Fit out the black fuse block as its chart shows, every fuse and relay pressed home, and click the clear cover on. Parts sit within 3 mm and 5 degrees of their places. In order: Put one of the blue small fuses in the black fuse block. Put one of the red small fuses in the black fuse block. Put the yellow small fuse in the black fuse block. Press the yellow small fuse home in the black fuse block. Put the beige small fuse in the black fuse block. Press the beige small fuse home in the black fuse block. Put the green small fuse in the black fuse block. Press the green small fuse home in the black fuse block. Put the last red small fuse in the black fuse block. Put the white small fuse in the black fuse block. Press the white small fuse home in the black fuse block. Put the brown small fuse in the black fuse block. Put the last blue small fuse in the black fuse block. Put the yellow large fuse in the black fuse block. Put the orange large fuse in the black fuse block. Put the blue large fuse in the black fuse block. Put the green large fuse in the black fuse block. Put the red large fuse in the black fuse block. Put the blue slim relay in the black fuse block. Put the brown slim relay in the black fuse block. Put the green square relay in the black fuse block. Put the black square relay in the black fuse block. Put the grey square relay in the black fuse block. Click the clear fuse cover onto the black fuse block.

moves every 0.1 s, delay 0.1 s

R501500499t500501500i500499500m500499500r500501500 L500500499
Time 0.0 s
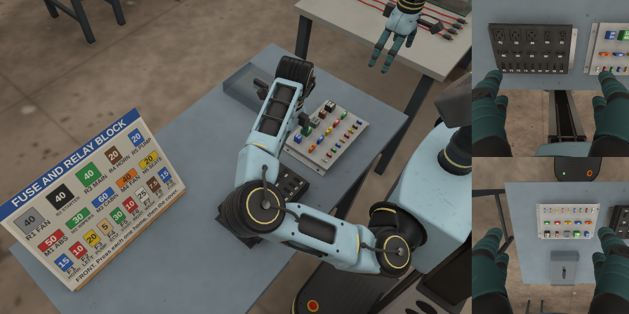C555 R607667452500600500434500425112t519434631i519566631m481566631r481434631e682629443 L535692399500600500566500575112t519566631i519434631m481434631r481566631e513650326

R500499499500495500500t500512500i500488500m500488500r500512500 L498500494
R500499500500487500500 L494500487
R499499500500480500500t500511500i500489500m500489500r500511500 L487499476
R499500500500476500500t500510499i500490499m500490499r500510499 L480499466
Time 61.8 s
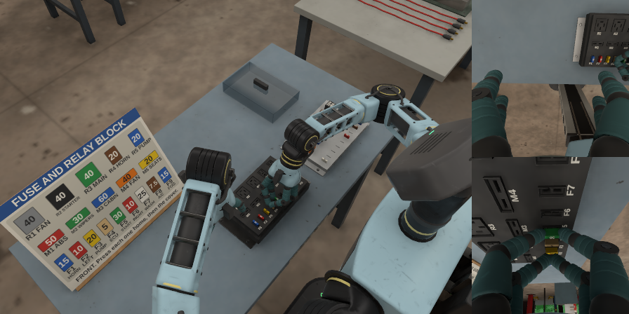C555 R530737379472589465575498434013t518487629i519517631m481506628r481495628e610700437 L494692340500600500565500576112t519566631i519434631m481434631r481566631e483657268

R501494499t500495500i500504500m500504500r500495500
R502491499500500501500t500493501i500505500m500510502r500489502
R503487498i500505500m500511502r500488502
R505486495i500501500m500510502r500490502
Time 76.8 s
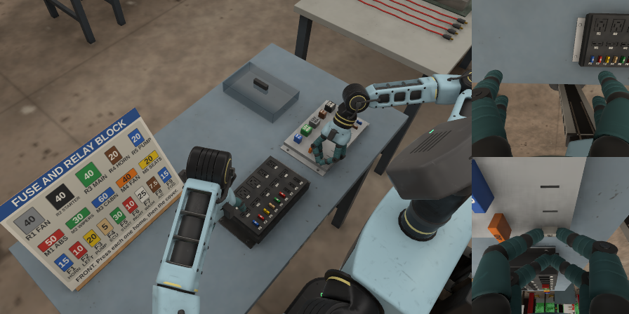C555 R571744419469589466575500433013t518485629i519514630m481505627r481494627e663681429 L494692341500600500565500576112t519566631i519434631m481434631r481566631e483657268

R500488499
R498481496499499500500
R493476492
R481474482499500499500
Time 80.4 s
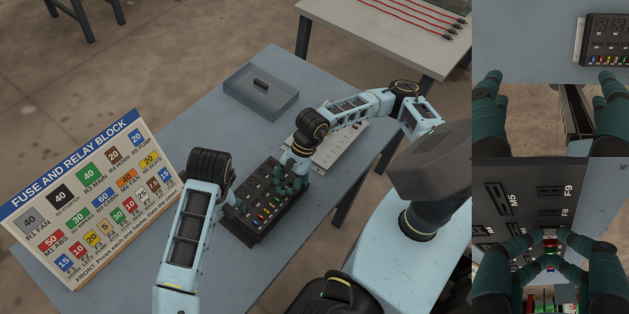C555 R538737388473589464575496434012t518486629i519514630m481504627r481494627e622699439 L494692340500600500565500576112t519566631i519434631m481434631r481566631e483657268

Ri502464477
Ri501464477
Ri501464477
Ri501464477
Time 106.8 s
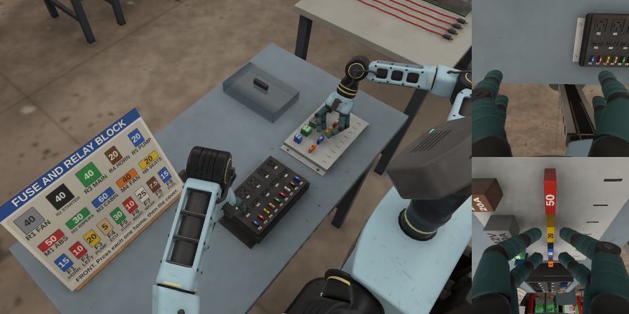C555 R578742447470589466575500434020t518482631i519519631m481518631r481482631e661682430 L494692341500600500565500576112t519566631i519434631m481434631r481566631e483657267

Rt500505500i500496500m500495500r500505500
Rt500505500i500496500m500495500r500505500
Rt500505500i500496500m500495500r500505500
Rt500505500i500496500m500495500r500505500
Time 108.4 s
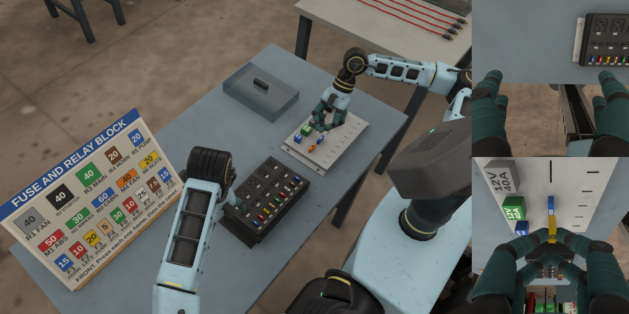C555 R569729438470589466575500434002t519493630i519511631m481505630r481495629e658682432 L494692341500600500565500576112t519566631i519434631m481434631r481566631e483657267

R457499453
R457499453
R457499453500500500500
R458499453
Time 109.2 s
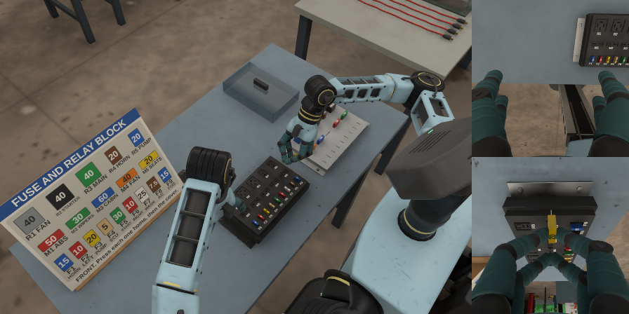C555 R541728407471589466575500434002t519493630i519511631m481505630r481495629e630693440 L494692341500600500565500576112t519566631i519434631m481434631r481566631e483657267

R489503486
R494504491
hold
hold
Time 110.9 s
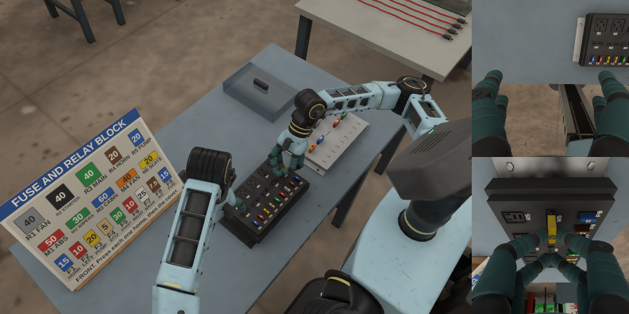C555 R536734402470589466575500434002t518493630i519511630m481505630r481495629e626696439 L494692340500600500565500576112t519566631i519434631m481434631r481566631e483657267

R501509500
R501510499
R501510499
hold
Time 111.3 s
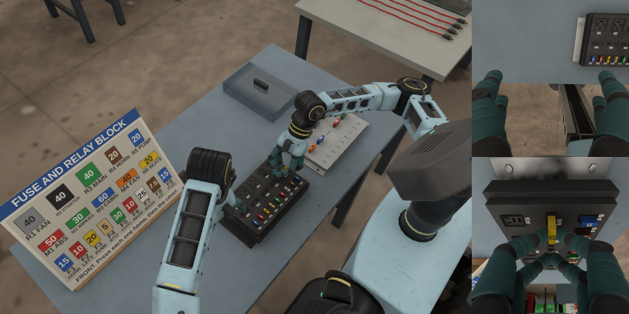C555 R536736402470589466575500434002t518493630i519511630m481505630r481495629e627697439 L494692340500600500565500576112t519566631i519434631m481434631r481566631e483657268

R501506500
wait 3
R501503499t500517492i500473485m500476485r500524485
R501501499t500505498i500492497m500492497r500507497
R501500499t500499500i500501500m500501500r500499500
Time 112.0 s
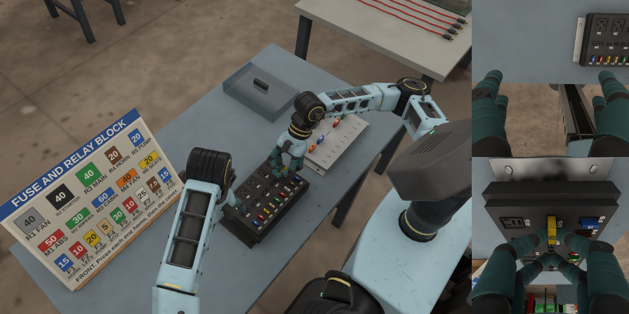C555 R536736403470589466575500434002t518493630i519511630m481505630r481495630e626697439 L494692340500600500565500576112t519566631i519434631m481434631r481566631e483657268

R501498499t500497500i500503500m500503500r500497500
R501494499t500495500i500505500m500506500r500494500
R501489499t500492500i500507500m500508500r500492500
R502481500m500508500r500492500
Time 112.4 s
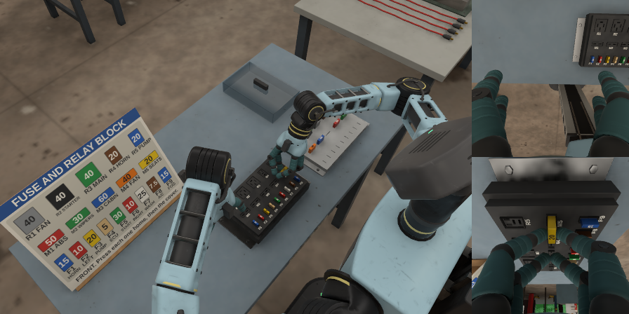C555 R536735403470589466575500434010t518489631i519515631m481509630r481491630e626696439 L494692341500600500565500576112t519566631i519434631m481434631r481566631e483657267

R504475502i500500501m500506501r500494501
R513472512
R524473523
R534480533i500499500m500501500
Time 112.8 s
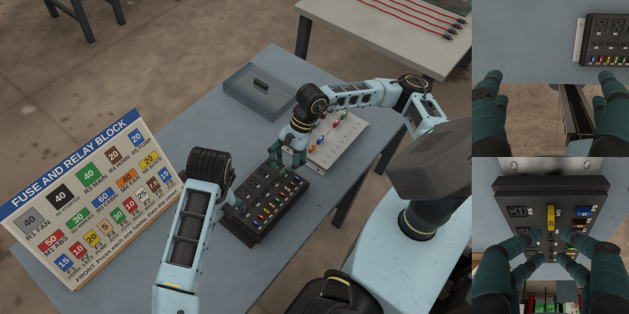C555 R538728404470589466575500434019t518483631i519518631m481516631r481484631e627694440 L494692340500600500565500576112t519566631i519434631m481434631r481566631e483657267

R541488539
R544496542
R544501542
R539514538
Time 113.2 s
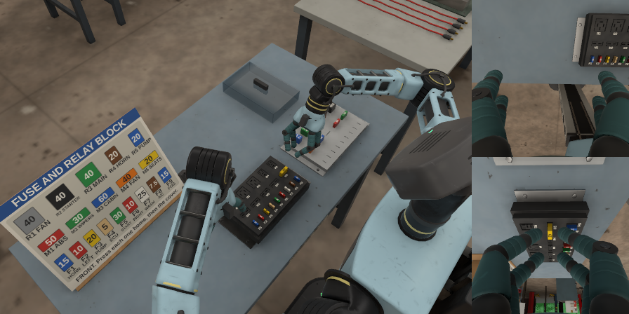C555 R551723418470589466575500434018t518483631i519517631m481517631r481484631e645688437 L494692341500600500565500576112t519566631i519434631m481434631r481566631e483657267

R533527532
R523536522
R514538513
R507533506
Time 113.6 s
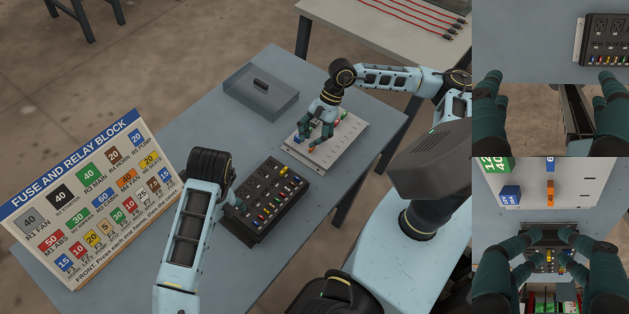C555 R561732428470589465575500434018t518483631i519517631m481517631r481484631e653686434 L494692341500600500565500576112t519566631i519434631m481434631r481566631e483657267

R503527501
R502519499
R501513499
R501508499
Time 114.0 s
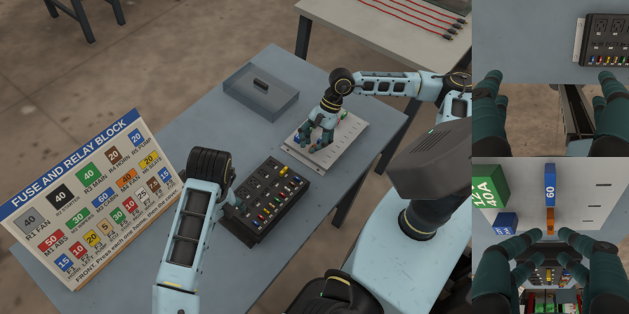C555 R562740429470589466575500434018t518483631i519517631m481517631r481484631e654687434 L494692341500600500565500576112t519566631i519434631m481434631r481566631e483657267

hold
hold
hold
hold
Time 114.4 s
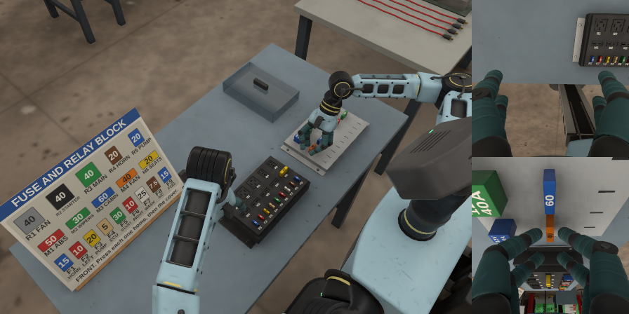C555 R562742429470589466575500434018t518483631i519517631m481517631r481484631e654688434 L494692341500600500565500576112t519566631i519434631m481434631r481566631e483657267

R500500499t500504501i500494500m500495500r500505500
R500501499499500501500
Rt500504500r500505500
R501500500t501506500i500494500m500495500r500505500
Rt501506500i500494500m500495500r500505500
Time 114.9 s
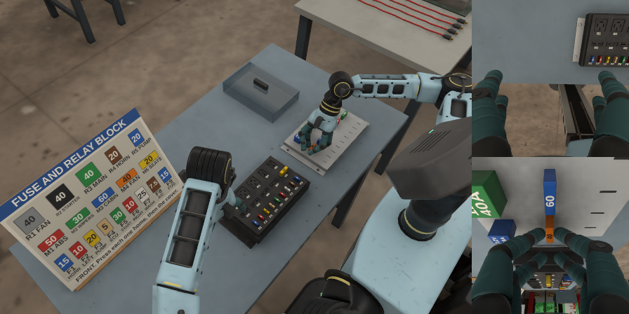C555 R562743429469589465575500434008t518487631i519512631m481512631r481488631e654688434 L494692341500600500565500576112t519566631i519434631m481434631r481566631e483657267

Rt500503500i500497500m500495500r500505500
Rt500499499i500499499m500495500r500505500
R500498499t500503499i500496499m500499500r500501500
R500494499t500513495i500481492m500486493r500514493
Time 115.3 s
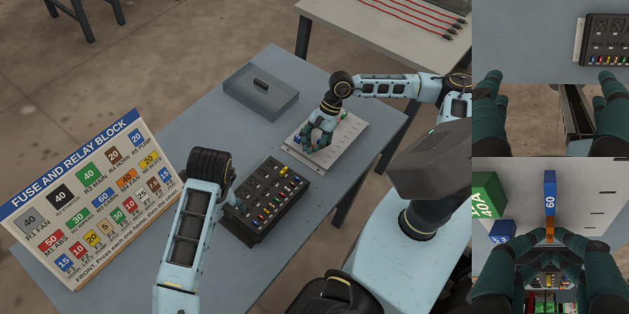C555 R562742430469588465575500434006t519488632i519511632m481508631r481493631e654688434 L494692341500600500565500576112t519566631i519434631m481434631r481566631e483657267

R500488498t500523489i500469482m500474483r500526483
R500479498t500527483i500461471m500466474r500534473
R498471496t500526484r500533475
R492461490m500468476
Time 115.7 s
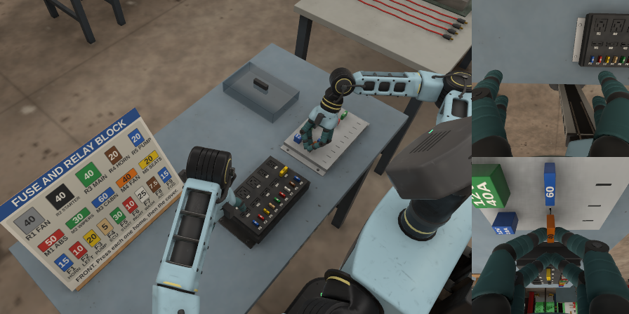C555 R562737429469589465575500434002t519492630i519510632m481505630r481496630e654687434 L494692341500600500565500576112t519566631i519434631m481434631r481566631e483657267

R483455481e484498508
R472459469e472502512
R463469460501500499500
R457482454
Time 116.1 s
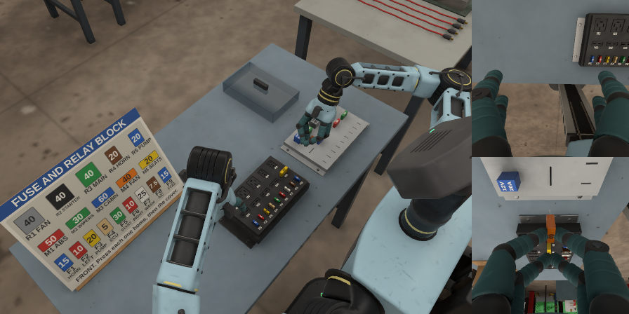C555 R556725423469589465575500434002t519492630i519510632m481505630r481496630e650686436 L494692341500600500565500576112t519566631i519434631m481434631r481566631e483657267

R454491451
R453496449
R454499450
R460505455
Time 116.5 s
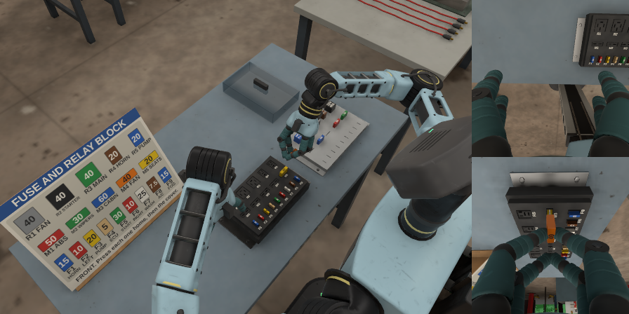C555 R541721407471589466575500434002t519492630i519510632m481505630r481496630e632691440 L494692341500600500565500576112t519566631i519434631m481434631r481566631e483657267

R468511464
R479517475
R488519485e487506498
R495518493
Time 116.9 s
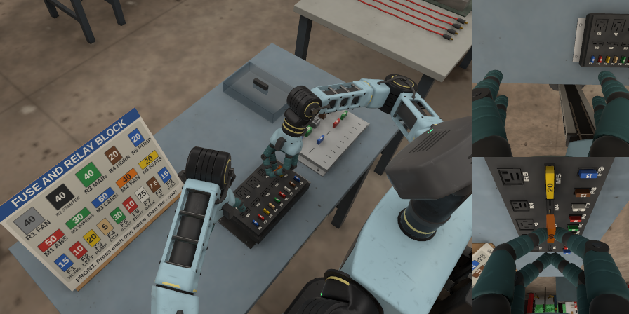C555 R530725395471589466575500434002t519492630i519510632m481505630r481496630e617694439 L493692340500600500565500576112t519566631i519434631m481434631r481566631e483657267

R498514497t500524486
R500508499
hold
hold
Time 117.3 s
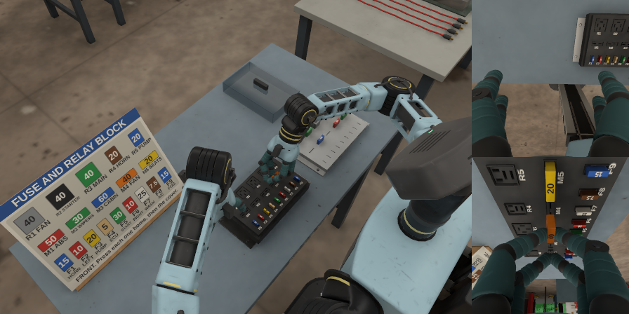C555 R529730394470589466575500434002t519492631i519510632m481505630r481496630e616696439 L494692340500600500565500576112t519566631i519434631m481434631r481566631e483657267

hold
hold
hold
R501500500
R502500500i500461470
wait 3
R501500500
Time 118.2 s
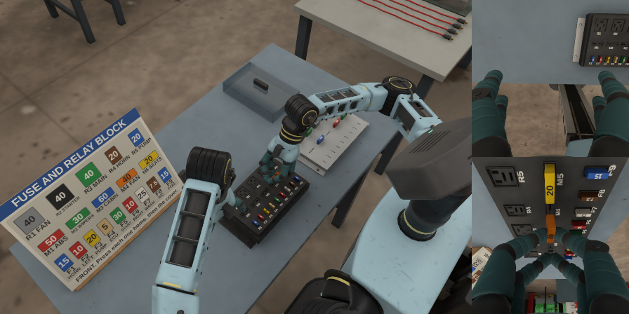C555 R529730394470589466575500434002t519492631i519510632m481505630r481496630e616696439 L494692340500600500565500576112t519566631i519434631m481434631r481566631e483657267

R501501500
R501503499
R501504499
R501506499
R501506499
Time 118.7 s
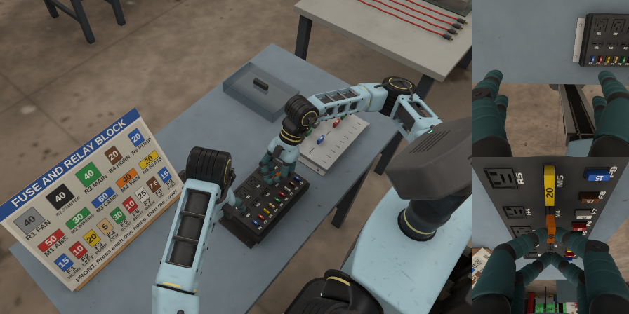C555 R529731394470589466575500434002t519492631i519510632m481505630r481496630e616696439 L494692340500600500565500576112t519566631i519434631m481434631r481566631e483657267

R501507500
R501507500
R501507500
R500508500
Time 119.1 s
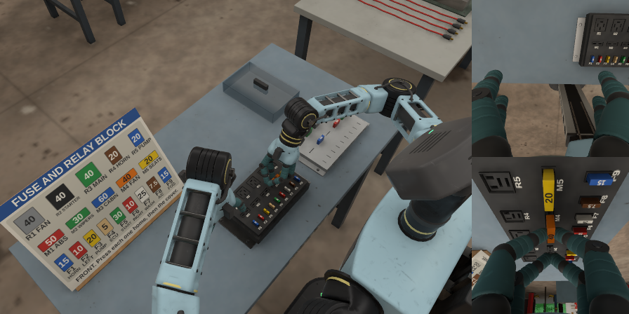C555 R530733394470589466575500434002t518492631i519510632m481505630r481496630e617697439 L494692340500600500565500576112t519566631i519434631m481434631r481566631e483657267

R500509500
R500509500
R501510500
R501510500
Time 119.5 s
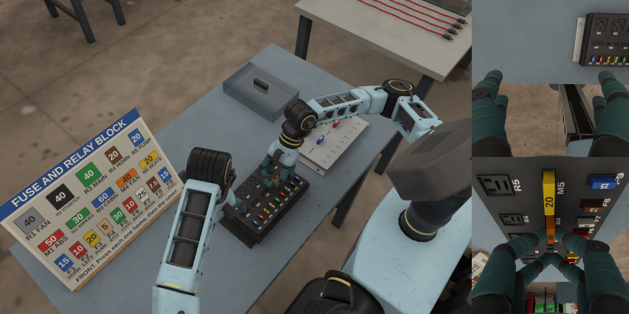C555 R529735394470589466575500434001t518492631i519510632m481505630r481496630e617697439 L494692340500600500565500576112t519566631i519434631m481434631r481566631e483657267

hold
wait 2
R501503499t500516492i499472483m500477486r500522486
R501501500t500504498i500493497m500494497r500506497
R501500500t500499500i500502500m500502500r500498500
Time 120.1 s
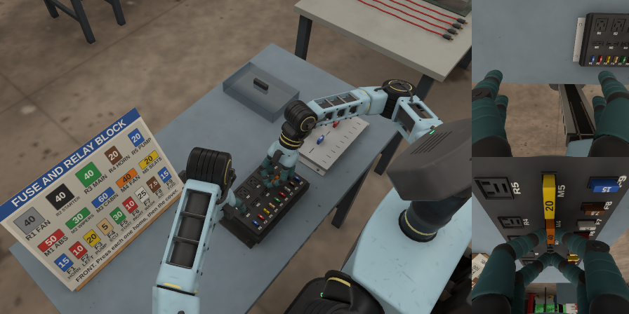C555 R530736394470589466575500434002t518491631i519510632m481505630r481495630e617698439 L494692340500600500565500576112t519566631i519434631m481434631r481566631e483657268

R501498499t500497500i500504500m500504500r500497500
R501493499t500494500i500507500m500507500r500492500
R502487499t500492500i500507499m500508500r500492500
R503479501t501494500i500504499m500507501r500492501
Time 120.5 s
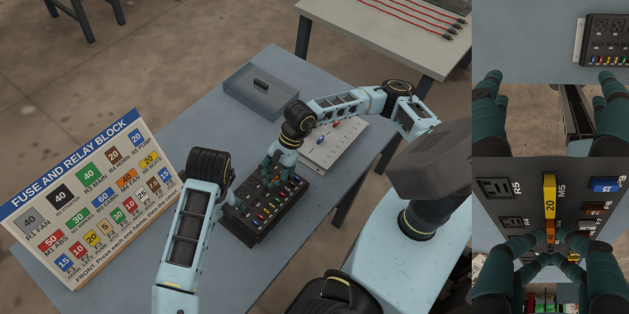C555 R529735394470589466575500434012t518486631i519515632m481510630r481490630e617697439 L493692341500600500565500576112t519566631i519434631m481434631r481566631e483657267

R506473505t501498500
R517472517i500499500
R530474531t500501500m500502500
R541482542m500501500r500499500
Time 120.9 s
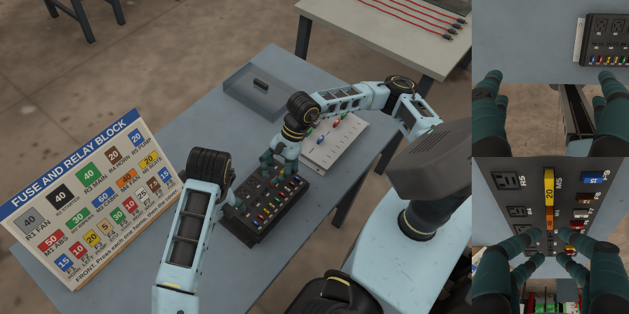C555 R531727396470589466575500434018t519483631i519517631m481516631r481484631e619695440 L493692340500600500565500576112t519566631i519434631m481434631r481566631e483657267

R548490548
R550497550
R550499551
R550501551
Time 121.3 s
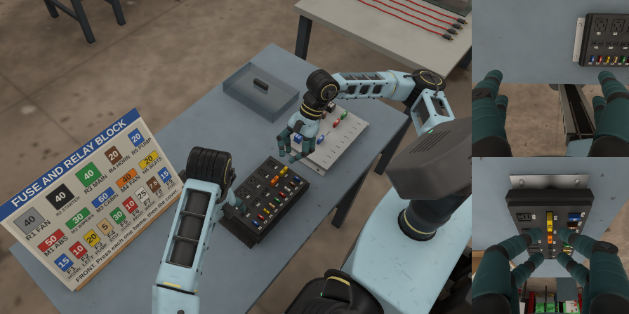C555 R547723413469589466575500434017t519483631i519517631m481516631r481484631e641689439 L494692341500600500565500576112t519566631i519434631m481434631r481566631e483657267

R550503551
R548512549
R544523544
R534533533
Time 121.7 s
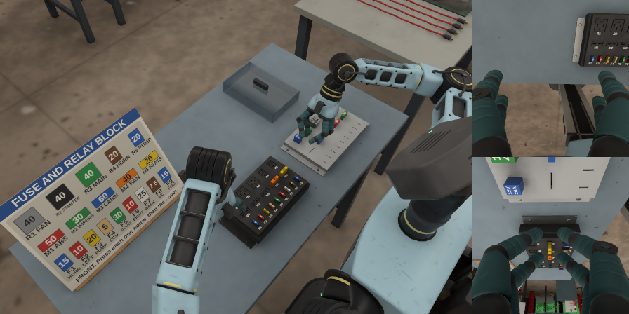C555 R561724429469589466575500434017t519483631i519517631m481516631r481484631e653685435 L494692341500600500565500576112t519566631i519434631m481434631r481566631e483657267

R522538522
R512535511
R506529504
R502522501
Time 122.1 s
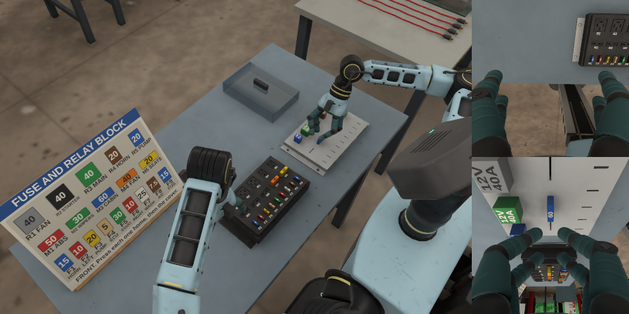C555 R570737438470589465575500434017t519483631i519517631m481516631r481484631e659684432 L494692341500600500565500576112t519566631i519434631m481434631r481566631e483657267

R501515499
R501509499
hold
hold
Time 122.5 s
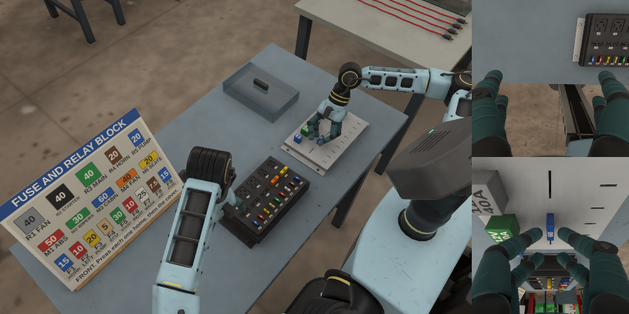C555 R570742438470589466575500434017t519483631i519517631m481516631r481484631e659684432 L494692341500600500565500576112t519566631i519434631m481434631r481566631e483657267

hold
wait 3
R499499498
hold
hold
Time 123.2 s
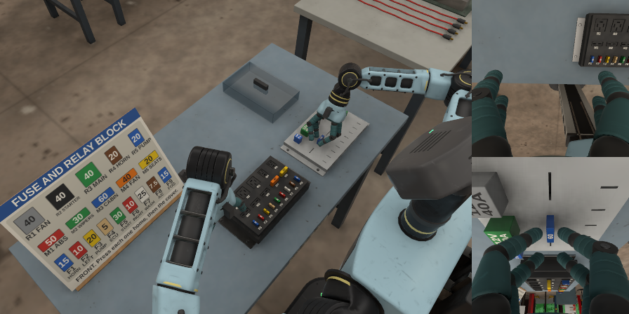C555 R570742438470589466575500434017t519483631i519517631m481516631r481484631e659684432 L494692341500600500565500576112t519566631i519434631m481434631r481566631e483657267

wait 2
R501500499t500504500i500495500m500496500r500505500
R501501499499500501500
Rt500504500i500495500m500496500
R501500499t500504500i500495500m500495500r500505500
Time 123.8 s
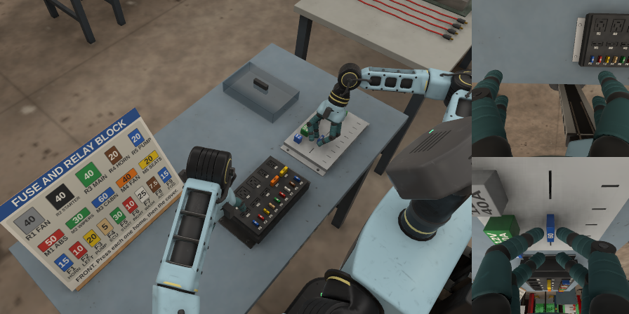C555 R570742438469589465575500434010t519486631i519513631m481514631r481487631e659684432 L494692341500600500565500576112t519566631i519434631m481434631r481566631e483657267

Rt500504500i500495500r500505500
Rt500505500i500494500m500496500r500505500
Rt500499500i500500499m500495500r500505500
R501498499i500500499r500504500
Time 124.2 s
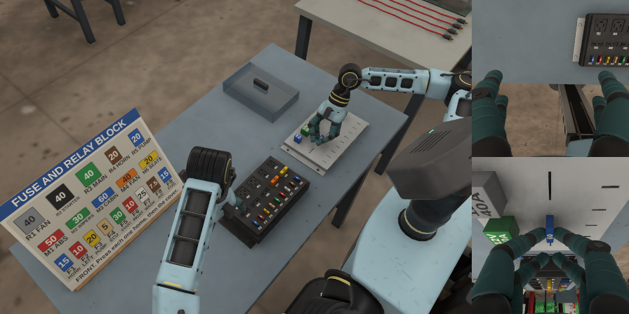C555 R570742438469588465575500434006t519489631i519511632m481510631r481492631e659684432 L494692341500600500565500576112t519566631i519434631m481434631r481566631e483657267

R501494499m500495500
R500488499t500512495i500483493m500487493r500513493
R499479498t500521490i500469483m500475484r500526483
R498471496t500527485i500462473m500466474r500535473
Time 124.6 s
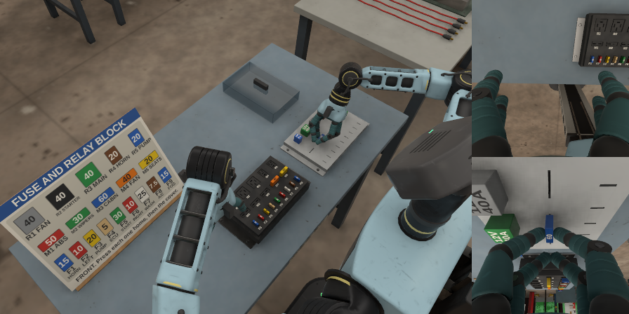C555 R570741438469588465575500434005t519488631i519510631m481506631r481494631e659684432 L494692341500600500565500576112t519566631i519434631m481434631r481566631e483657267

R492461489m500468475
R483455481r500533474
R472459469
R463469460e470508515
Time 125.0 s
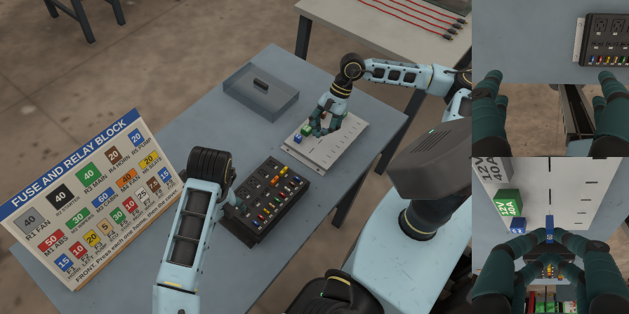C555 R568729436469589465575500434002t519490630i519509631m481505630r481495630e658683432 L494692341500600500565500576112t519566631i519434631m481434631r481566631e483657267

R458481454500500500500
R455490451
R454496449500500500500
R454499448
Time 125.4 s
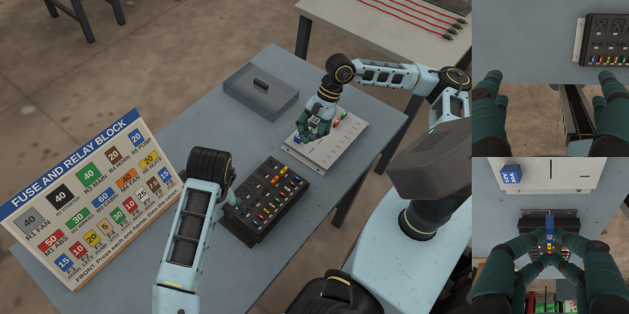C555 R553721420470589466575500434002t519490630i519509631m481505630r481495630e642688438 L494692341500600500565500576112t519566631i519434631m481434631r481566631e483657268

R453499449
R453499449
R453499449
R455501450
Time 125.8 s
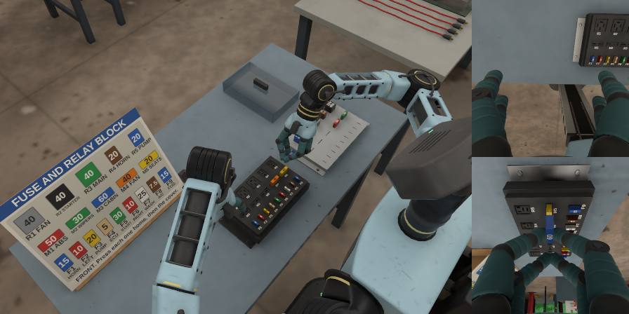C555 R539721405470589466575499434002t519490630i519509631m481505630r481495630e628691440 L494692341500600500565500576112t519566631i519434631m481434631r481566631e483657267

R461506455
R468512463
R478516475501500501500
R488519485
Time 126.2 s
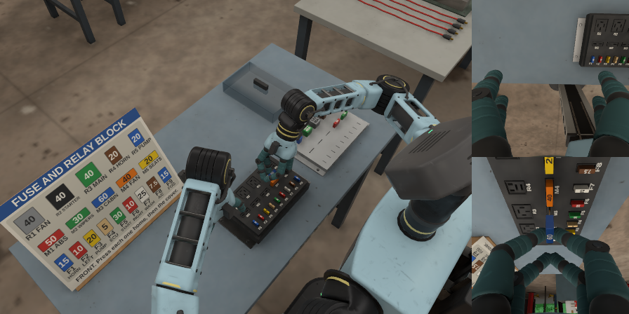C555 R525723389471589466575499434002t519490630i519509631m481505630r481495630e609694438 L493692340500600500565500576112t519566631i519434631m481434631r481566631e483657267

R495517493
R499514497
R500509500
hold
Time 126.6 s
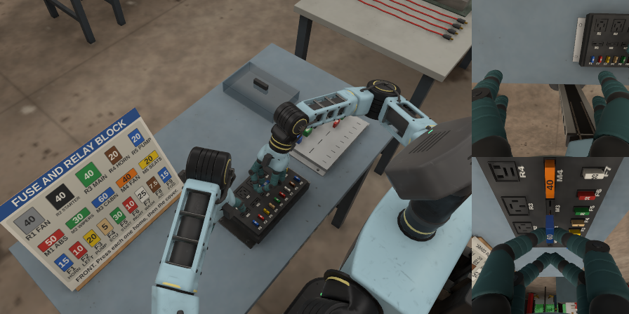C555 R522729386470589466575500434002t519490630i519509631m481505630r481495630e606697437 L494692340500600500565500576112t519566631i519434631m481434631r481566631e483657267

R501501500
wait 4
R502500500
hold
hold
